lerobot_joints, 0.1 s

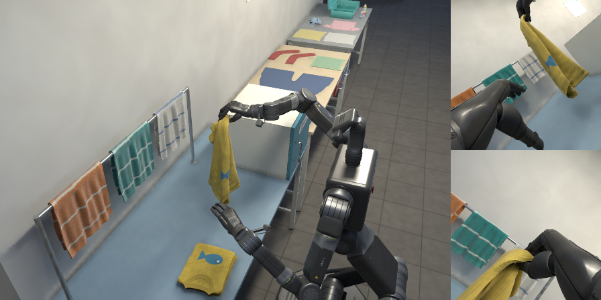R joints 122 18 -85 92 -138 71 -106, 580 32 555, 70 12 -71, 69 13 71, 2, tips 15 37 125, 22 54 127, 2 54 128, -12 47 122, -28 49 109. L joints 6 35 29 121 86 -63 -30, 447 317 263, 58 -40 -71, -58 41 -71, 96, tips 15 12 123, 21 -106 124, 4 -106 125, -13 -107 122, -28 -104 102. Torso joints 288. Base. Camera -47 1368 1439, 34 -74 -58, -91 -41 -2
{"right_j1.pos": 122.0, "right_j2.pos": 17.9, "right_j3.pos": -84.6, "right_j4.pos": 91.9, "right_j5.pos": -138.0, "right_j6.pos": 71.2, "right_j7.pos": -106.3, "right_grip.pos": 2, "right_thumb_x.pos": 15.3, "right_thumb_y.pos": 36.6, "right_thumb_z.pos": 125.3, "right_index_x.pos": 21.7, "right_index_y.pos": 53.9, "right_index_z.pos": 126.7, "right_middle_x.pos": 2.3, "right_middle_y.pos": 53.8, "right_middle_z.pos": 128.4, "right_ring_x.pos": -12.3, "right_ring_y.pos": 46.9, "right_ring_z.pos": 122.0, "right_little_x.pos": -28.0, "right_little_y.pos": 49.2, "right_little_z.pos": 109.4, "left_j1.pos": 6.0, "left_j2.pos": 35.3, "left_j3.pos": 29.1, "left_j4.pos": 120.5, "left_j5.pos": 85.8, "left_j6.pos": -63.0, "left_j7.pos": -30.3, "left_grip.pos": 100, "left_thumb_x.pos": 15.0, "left_thumb_y.pos": 12.0, "left_thumb_z.pos": 123.1, "left_index_x.pos": 21.1, "left_index_y.pos": -105.6, "left_index_z.pos": 124.2, "left_middle_x.pos": 4.0, "left_middle_y.pos": -106.2, "left_middle_z.pos": 125.3, "left_ring_x.pos": -12.6, "left_ring_y.pos": -106.9, "left_ring_z.pos": 121.5, "left_little_x.pos": -28.1, "left_little_y.pos": -104.4, "left_little_z.pos": 102.2, "t1.pos": 287.8, "forward.pos": 0.0, "left.pos": 0.0, "turn_left.pos": 0.0}

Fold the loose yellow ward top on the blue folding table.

{"right_j1.pos": 125.6, "right_j2.pos": 16.0, "right_j3.pos": -82.5, "right_j4.pos": 86.5, "right_j5.pos": -133.4, "right_j6.pos": 71.2, "right_j7.pos": -110.9, "right_grip.pos": 0, "right_thumb_x.pos": 22.0, "right_thumb_y.pos": 85.0, "right_thumb_z.pos": 96.5, "right_index_x.pos": 17.8, "right_index_y.pos": 23.6, "right_index_z.pos": 111.0, "right_middle_x.pos": 5.9, "right_middle_y.pos": 33.5, "right_middle_z.pos": 117.0, "right_ring_x.pos": -12.2, "right_ring_y.pos": 47.4, "right_ring_z.pos": 121.9, "right_little_x.pos": -27.7, "right_little_y.pos": 49.5, "right_little_z.pos": 109.4, "left_j1.pos": 6.0, "left_j2.pos": 35.3, "left_j3.pos": 29.1, "left_j4.pos": 120.5, "left_j5.pos": 85.8, "left_j6.pos": -63.0, "left_j7.pos": -30.3, "left_grip.pos": 100, "left_thumb_x.pos": 15.0, "left_thumb_y.pos": 12.0, "left_thumb_z.pos": 123.1, "left_index_x.pos": 21.1, "left_index_y.pos": -105.6, "left_index_z.pos": 124.2, "left_middle_x.pos": 3.9, "left_middle_y.pos": -106.2, "left_middle_z.pos": 125.3, "left_ring_x.pos": -12.6, "left_ring_y.pos": -106.9, "left_ring_z.pos": 121.5, "left_little_x.pos": -28.2, "left_little_y.pos": -104.4, "left_little_z.pos": 102.2, "t1.pos": 287.8, "forward.pos": 0.0, "left.pos": -0.1, "turn_left.pos": 0.0}
